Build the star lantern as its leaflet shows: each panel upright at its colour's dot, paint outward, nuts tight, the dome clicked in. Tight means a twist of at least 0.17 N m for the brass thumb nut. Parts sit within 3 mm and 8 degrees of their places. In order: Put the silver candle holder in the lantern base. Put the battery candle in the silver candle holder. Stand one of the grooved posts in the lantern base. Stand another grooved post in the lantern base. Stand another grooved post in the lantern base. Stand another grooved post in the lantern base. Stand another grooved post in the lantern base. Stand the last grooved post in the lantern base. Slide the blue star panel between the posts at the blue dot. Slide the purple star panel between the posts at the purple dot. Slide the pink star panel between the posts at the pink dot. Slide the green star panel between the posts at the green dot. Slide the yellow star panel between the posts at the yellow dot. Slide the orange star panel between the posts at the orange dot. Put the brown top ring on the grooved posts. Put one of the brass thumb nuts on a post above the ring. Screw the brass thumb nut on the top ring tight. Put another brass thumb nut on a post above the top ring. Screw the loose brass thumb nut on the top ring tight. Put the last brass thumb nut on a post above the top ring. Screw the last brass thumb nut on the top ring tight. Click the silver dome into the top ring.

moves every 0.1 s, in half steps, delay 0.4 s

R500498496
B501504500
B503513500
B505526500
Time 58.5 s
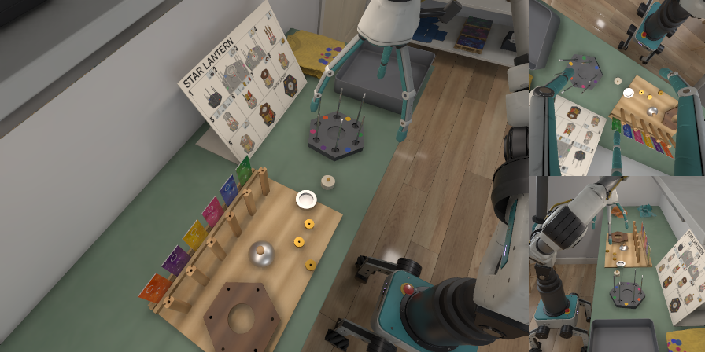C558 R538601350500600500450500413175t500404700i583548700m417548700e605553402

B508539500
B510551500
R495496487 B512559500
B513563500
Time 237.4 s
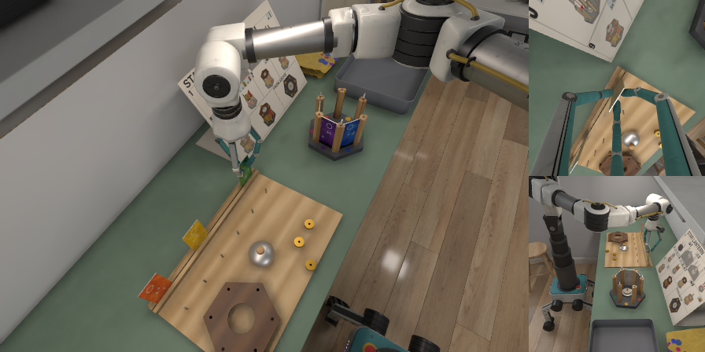C558 R471651350500600500585500448016t500486700i512507699m488507699e559572360

Rt500506500i497498500m504498500
hold
Rt500506500i496498500m504498500
Rt500506500i496498500m504497500
Rt500502500i496498500m504497500
Rt500500499i501500500m505497500
Rm505496499
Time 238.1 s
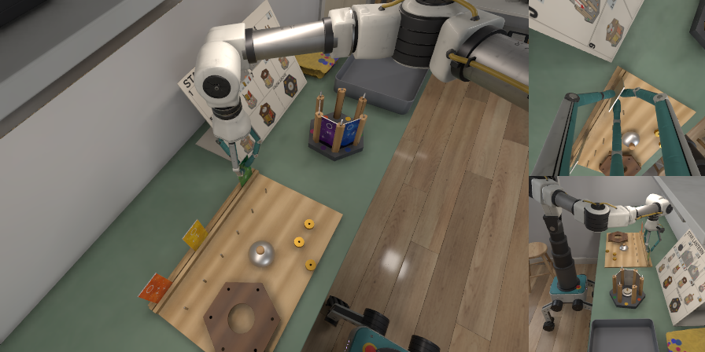C558 R471651350500600500585500448009t500491700i510506699m491506699e559572360

Rt500513495i488492495m512492494
Rt500524491i475485488m523486487
Rt500530486i467481481m531480480
R500490498t500528487i469481482
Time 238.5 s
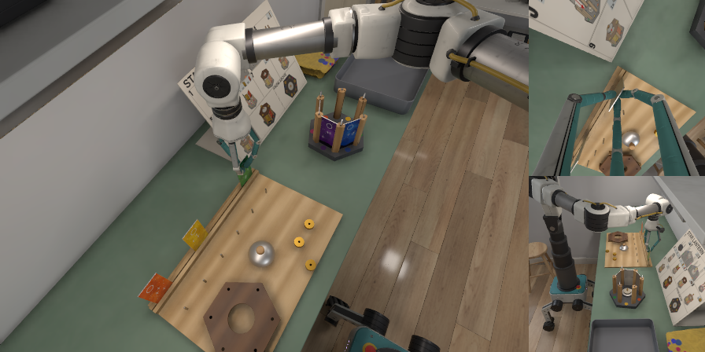C558 R471651350500600500585500448004t500492700i507505700m494504700e559572360

R500480498
R502454496m530480481
R507426493
R513396489e507454509
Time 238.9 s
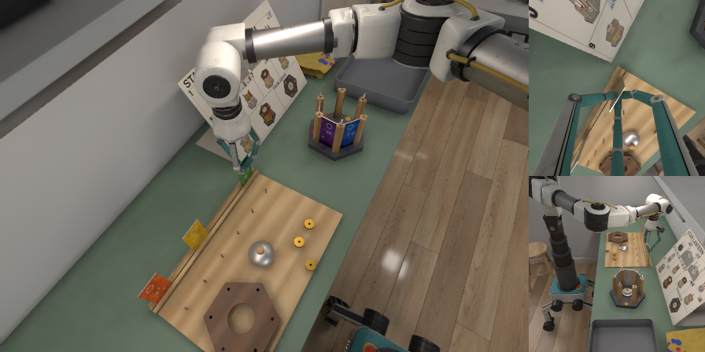C558 R471651350500600500585500448000t500495699i505504698m497504699e559572360

R522370484e515442511
R534368483500498498500
R549382487
R571412495500494498500
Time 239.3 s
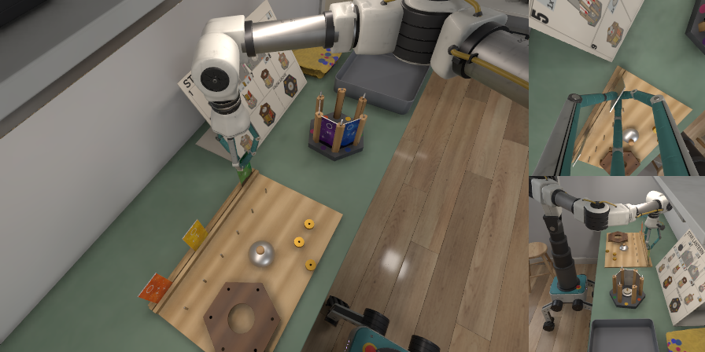C558 R471645350500600500585500448000t500496699i504504698m497504699e560570360

R596444507500490500500
R623468518500486500500
R642486526498484498500
R652494529498484498500
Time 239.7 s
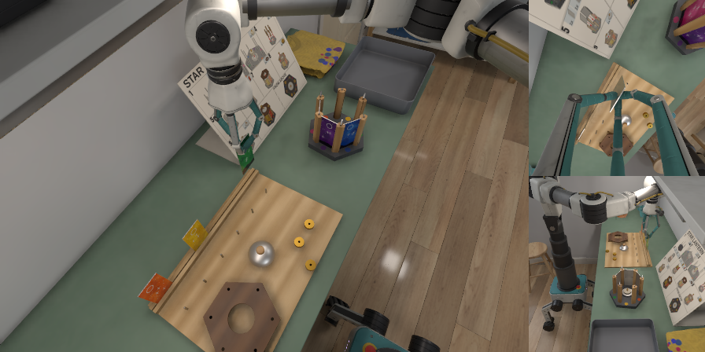C558 R475625348500600500586500448000t500496699i504504698m497504699e563561363

R656498529498482498500
R658498527500482498500
R660496527500482498500
R658496527500482498500
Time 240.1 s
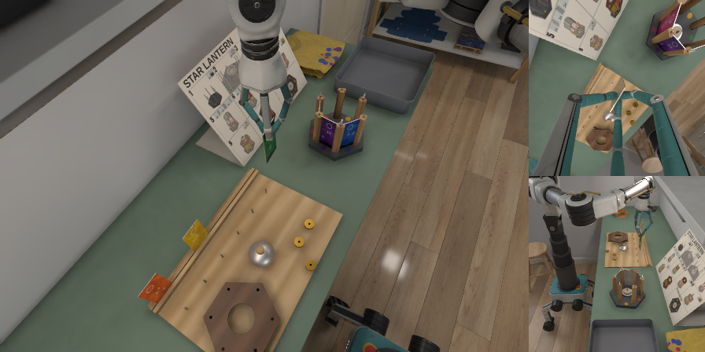C558 R493618351499600501589501454000t500496699i504504698m497504699e580558367

R658496529500482498500
R656498533500482500500
R655498541498482500500
R643498556498482500500
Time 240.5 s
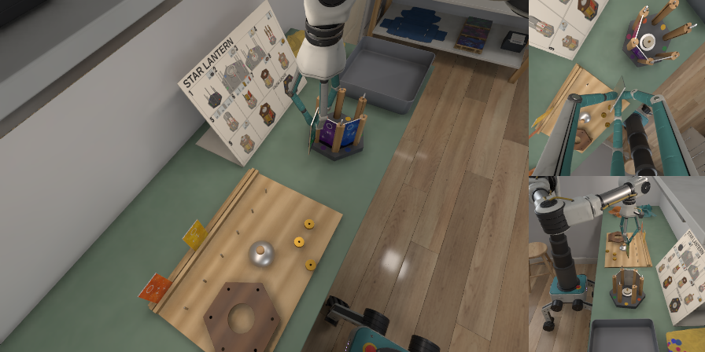C558 R519618356499600500593501463000t500496699i504504698m497504699e606558367

R628496572498484500500
R594496589496484500500
R557496600492486499500
R513498598492488499500
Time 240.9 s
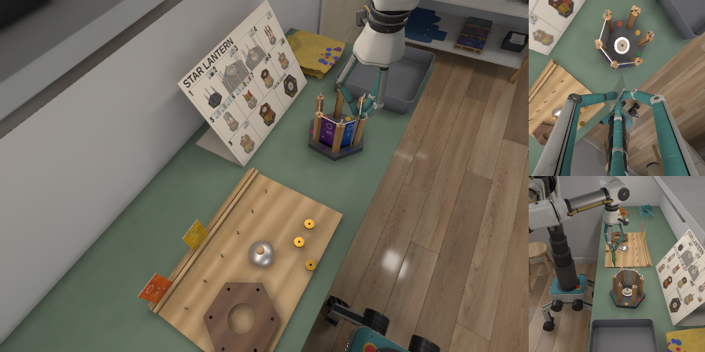C558 R544619362499600500596501473000t500496699i505504698m497504699e633556359

R473498590
R454498566498496500500
R450498541
R462496518
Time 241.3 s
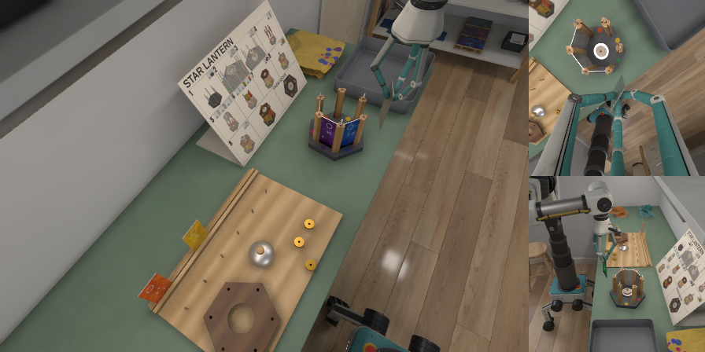C558 R562618376499600498598501482000t500496699i505504698m497504699e647553351

R480496504
hold
hold
hold
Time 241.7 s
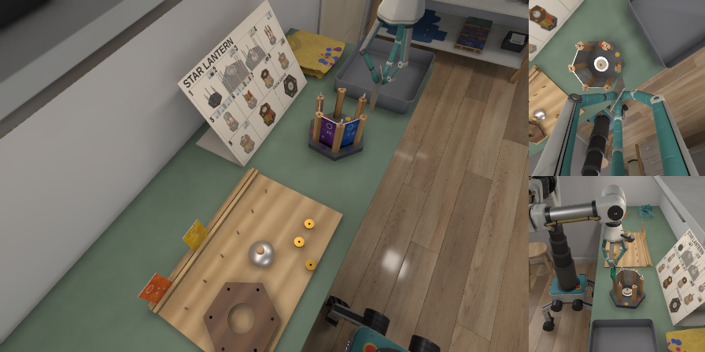C558 R556619388499600494599500485000t500496699i505504698m497504699e638555357

hold
hold
hold
hold
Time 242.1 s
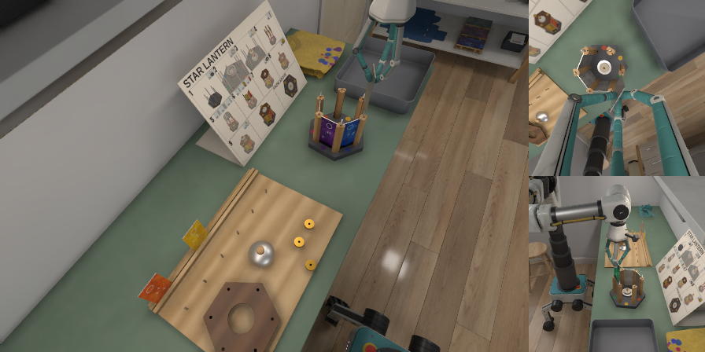C558 R554618389499600495599500485000t500496699i505504698m497504699e636555358

hold
R499500494500504500500
R499504492500508500500
R499506492
hold
R501502494
R500500496
R500500498
